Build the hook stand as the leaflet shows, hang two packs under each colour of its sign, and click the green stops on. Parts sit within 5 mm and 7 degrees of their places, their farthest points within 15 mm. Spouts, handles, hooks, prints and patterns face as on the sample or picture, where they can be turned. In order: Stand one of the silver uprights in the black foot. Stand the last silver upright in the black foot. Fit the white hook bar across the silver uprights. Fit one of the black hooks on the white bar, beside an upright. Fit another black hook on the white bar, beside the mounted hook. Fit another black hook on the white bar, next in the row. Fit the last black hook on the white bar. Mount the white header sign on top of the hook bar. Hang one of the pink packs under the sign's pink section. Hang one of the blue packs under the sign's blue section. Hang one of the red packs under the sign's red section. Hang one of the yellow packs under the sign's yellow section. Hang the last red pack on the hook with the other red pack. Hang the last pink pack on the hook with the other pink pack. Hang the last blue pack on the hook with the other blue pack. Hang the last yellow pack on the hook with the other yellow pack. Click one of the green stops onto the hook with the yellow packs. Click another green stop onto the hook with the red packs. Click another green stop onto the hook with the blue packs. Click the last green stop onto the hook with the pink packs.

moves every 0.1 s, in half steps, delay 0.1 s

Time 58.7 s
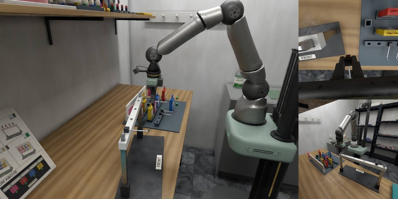C522 R507596476500600499517501599015e586494474

R472430418e503500470
R470440413500496500500
R469452407
R468462403500498500500
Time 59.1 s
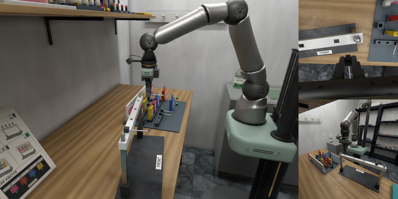C522 R502582460500600500514500599015e587494468

R465474399500496500500
R464484398
R462492396500498500500
R464500398500498500500
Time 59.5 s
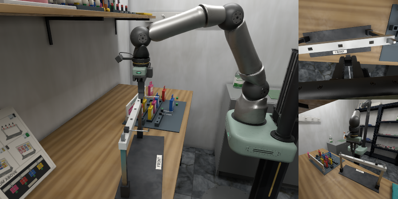C522 R493575435500600500512500599015e580499460

R466508403
R471512415500498502500
R479516439
R487514464500498500500
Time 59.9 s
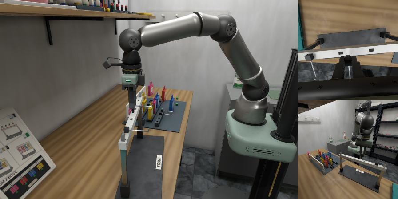C522 R487577415500600501510499599015e571509450

R495508487
R499502496
R500500500498500500500
R500500500
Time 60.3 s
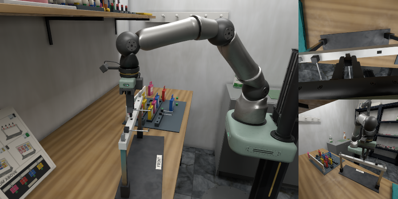C522 R486578412500600500510500600015e568512447

hold
hold
R502504500
R501510498
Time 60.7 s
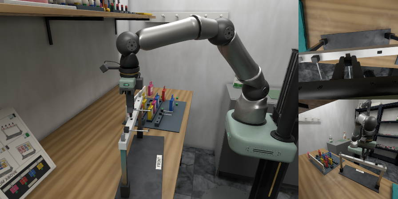C522 R486579412500600500510500600015e569512447

R501514498502500500500
R500518500
R500524500
R500526500
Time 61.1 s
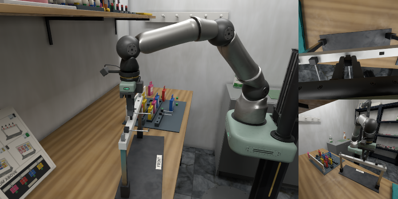C522 R486582412500600501510499600015e568512447

R500522500
R500516500
hold
hold
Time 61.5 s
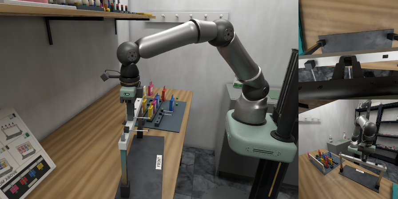C522 R486586412500600501510499600015e568513446

hold
R500504500500500500517
hold
hold
hold
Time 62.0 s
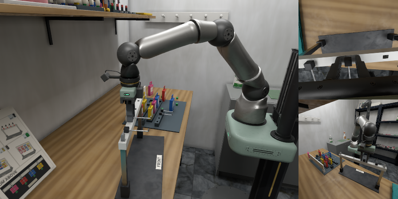C522 R486586412500600500510500600032e568513447

R500494500
R500482502
R505468511
R511460528500502500500
R519466551500504500500
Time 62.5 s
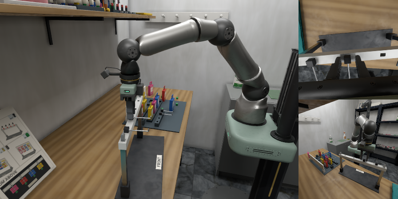C522 R486583413500600501510499600032e569512447

R528482573500504500500
R535500590500504500500
R537512600500506498500
R537520602500506498504
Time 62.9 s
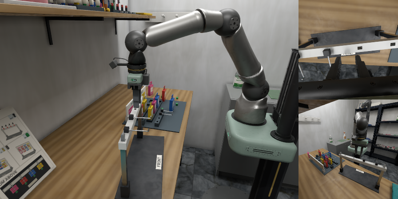C522 R492579428500600500513500599032e576503455

R539524602500504500500
R538528598502506500500
R535534599502508500500
R530544598500510500500
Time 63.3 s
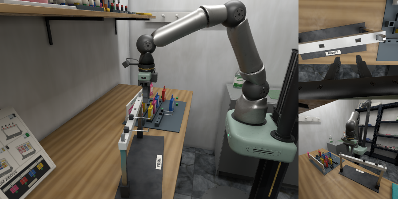C522 R500584450500600500517500599036e584496464

R527550594500508500500
R524554591500506500500
R524556591500506500500e495502520
R527554594
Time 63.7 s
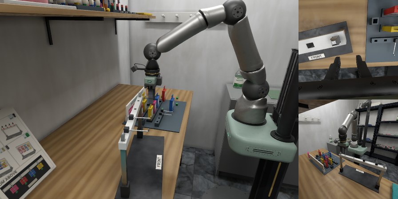C522 R506593469500600500522500597036e586494471

R527552592
R527552594500502500500
R527552594
R527552592500502500500
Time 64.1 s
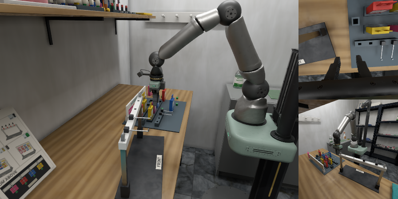C522 R512606492500600500525500597036e584495477

R527554592
R528554588502502500500
R524552581
R518542564500502500500
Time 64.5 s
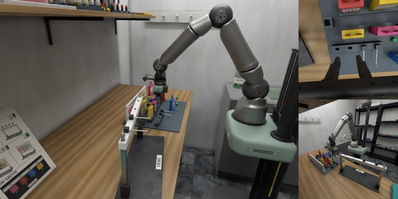C522 R517617510500600500526500597036e579498486

R512530540
R507518521
hold
hold
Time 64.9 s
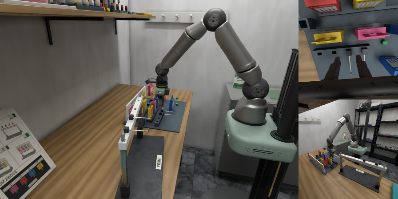C522 R521625522500600500527500596036e576502492

hold
R500500500
R500502500
R500510500
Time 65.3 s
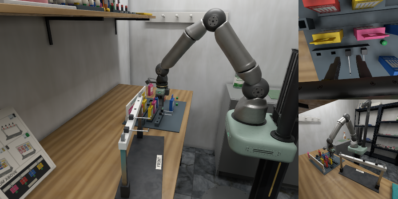C522 R521626522500600500527500596036e575502492

R498522500
R498538500
R498548500500498502500
R500542500
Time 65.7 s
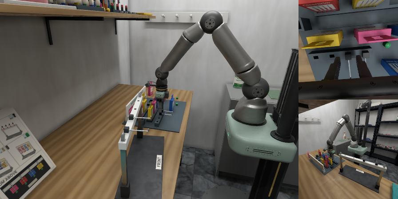C522 R521632522500600500527500596036e573504493

R500528502
R500512502
R500504500
hold
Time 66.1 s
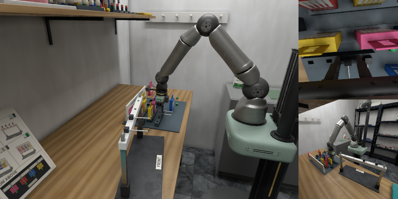C522 R521637523500600500526500596036e569507495

R500500500500500500464
hold
hold
hold
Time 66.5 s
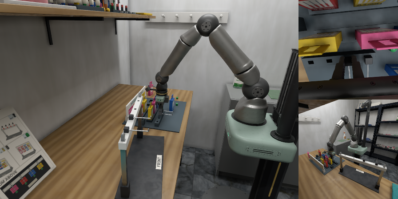C522 R521637522500600500526500596015e569507495

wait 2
R500492500
R500480500
R498462492
R493440481
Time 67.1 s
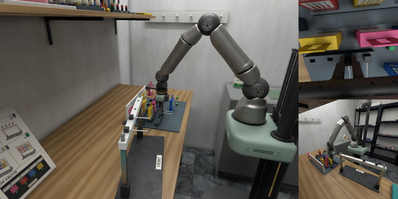C522 R521635522500600500526500596015e570506494

R488428458500498498500
R481426439
R476428426500498500500
R472430420
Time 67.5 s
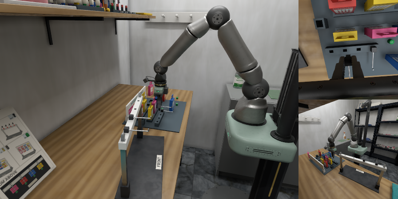C522 R518621514500600500526500597015e578500487

R472432418500498500500
R471434416
R471434416500496500500
R471436416
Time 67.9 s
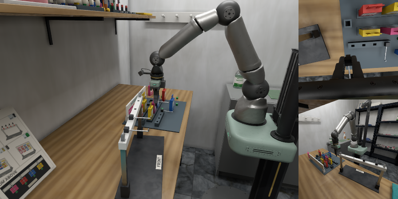C522 R511604494500600501524499597015e584495479

R471436416500496498500
R471434415500496498500
R469434417498494500500
R467436417498494500500
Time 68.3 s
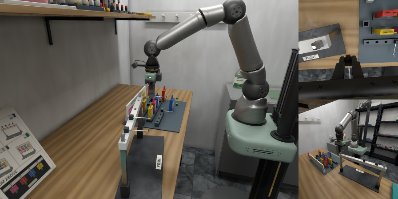C522 R505589475500600501521499598015e587493473

R467438417500494500500
R464442414500494500500
R464452412500492500500
R459466407500492500500e468524461
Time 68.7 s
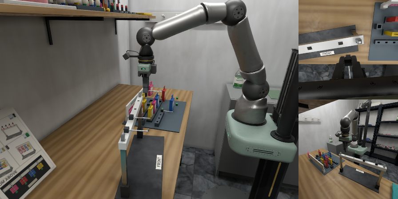C522 R498575456500600500516500599015e585495468

R459490409500492500500
R463516416500494500500
R470530437499496502500
R483530463499496502500
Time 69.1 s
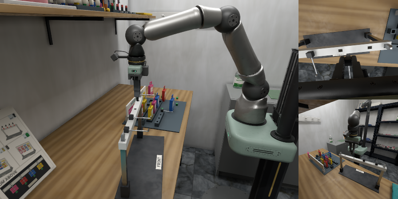C522 R489575437501600501511499599015e577501459

R492520485
R497510497500500500500
hold
hold
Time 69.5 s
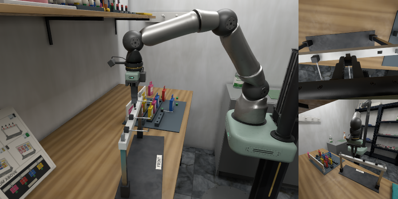C522 R488579434500600500510500600015e574504457

hold
R500504500
R502510500
R502514500
R500516500
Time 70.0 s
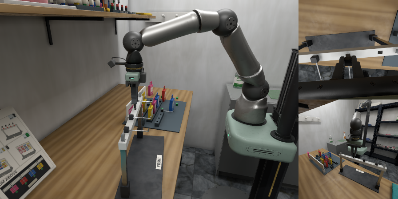C522 R488580434500600500510500600015e574504457

R500522500
R500528500
R500522500
R500516500
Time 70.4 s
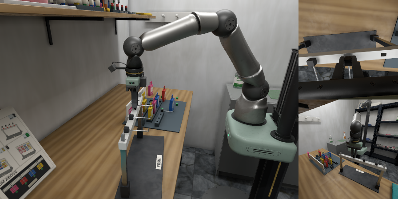C522 R488585434500600500510500600015e573505456

hold
hold
hold
R500504500500500500517
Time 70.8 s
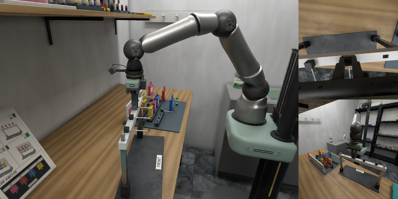C522 R488586434500600500510500600015e573505456

hold
hold
hold
R500496500
R500484500
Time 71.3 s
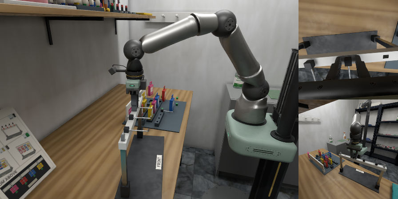C522 R488586434500600500510500600032e573505456

R504468507500502500500
R509456520500506498500
R519458543500510498500
R531468569500514498500
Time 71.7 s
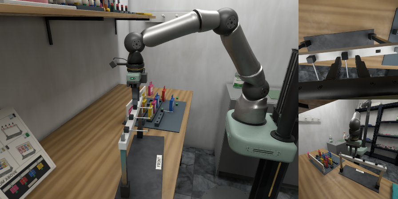C522 R489579437500600500513500599032e575503458

R539486585500512500500
R541510591500510500500
R538530589501508498504
R534540588501506498500
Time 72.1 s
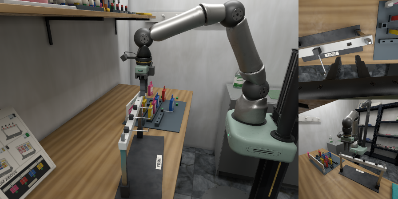C522 R498578456501600500521500598032e583496465

R532546587500504500500
R532548587
R532548587500502500500
R529550585
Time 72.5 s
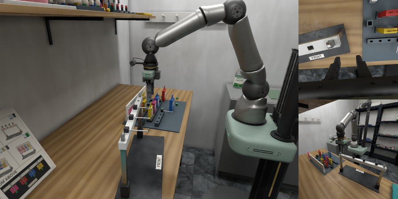C522 R505589475501600500524500597036e587493471

R529550585
R529550585500502500500
R529550585
R527552586
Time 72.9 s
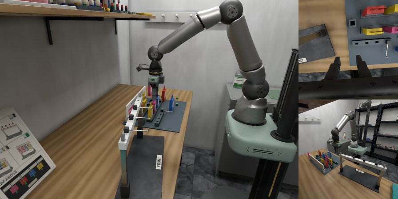C522 R511600494501600500525500597036e586494477

R527552586500502502500
R527552586
R529552584
R527554584
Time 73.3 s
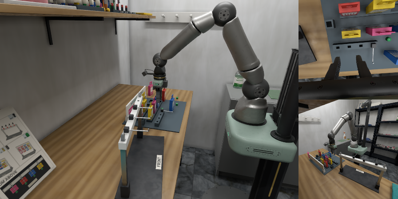C522 R516610511500600500526500597036e583496485

R525552578
R524550570e475524533
R518542555
R511530534502502500500
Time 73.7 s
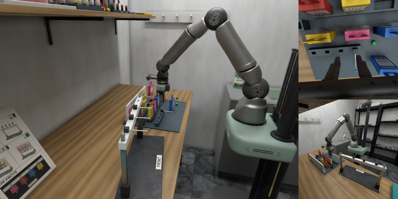C522 R523623530500600500526500597036e577501493

R507516519
hold
hold
hold
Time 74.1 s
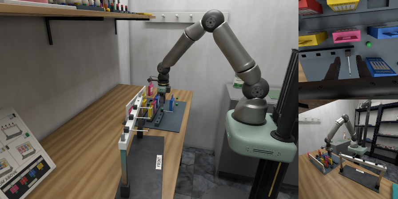C522 R524626533500600500527500596036e575503496

R500510500
R498522500
R498538500
R500548500
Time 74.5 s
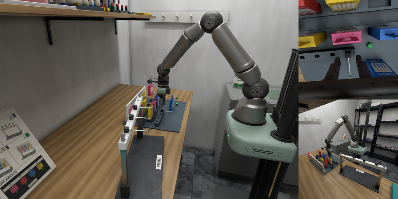C522 R523629533500600500527499596036e574504497

R500542500
R500528500
R500514500500500502500
hold
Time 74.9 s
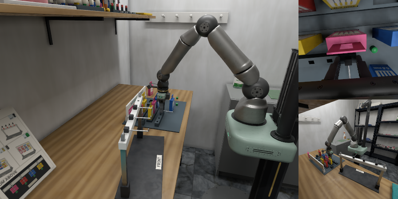C522 R523637533500600500527499596036e570508499

hold
R500500500500500500464
R500500500
hold
